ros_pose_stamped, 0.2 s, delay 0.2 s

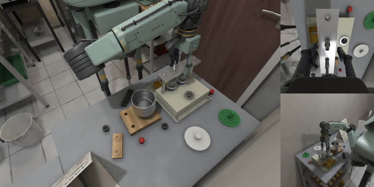R 526 114 179, 0 0 -100, 100 6 0, 62. Base. Camera 868 -249 609, -56 27 -78, 50 86 -6
pose: {position: {x: 0.5262, y: 0.1143, z: 0.1785}, orientation: {x: -0.685, y: -0.728, z: -0.001, w: 0.002}}
gripper: {position: 0.0617}
base: {forward: 0.0000, left: 0.0000, turn_left: 0.000}

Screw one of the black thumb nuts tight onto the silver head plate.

pose: {position: {x: 0.5284, y: 0.0935, z: 0.2114}, orientation: {x: -0.650, y: -0.760, z: 0.002, w: 0.001}}
base: {forward: 0.0000, left: -0.0001, turn_left: 0.000}
